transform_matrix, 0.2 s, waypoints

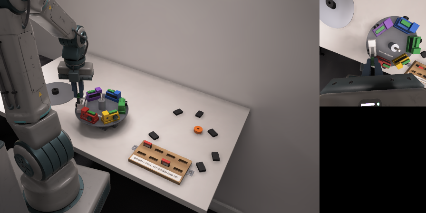R 397 80 150, -1 0 -100, 28 -96 0, 9. Camera -363 -355 759, 78 14 -61, 23 -97 8
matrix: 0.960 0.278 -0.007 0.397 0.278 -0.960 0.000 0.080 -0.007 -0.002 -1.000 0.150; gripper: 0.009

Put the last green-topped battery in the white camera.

matrix: 0.961 0.278 -0.004 0.398 0.278 -0.961 0.003 0.079 -0.003 -0.003 -1.000 0.144; gripper: 0.000
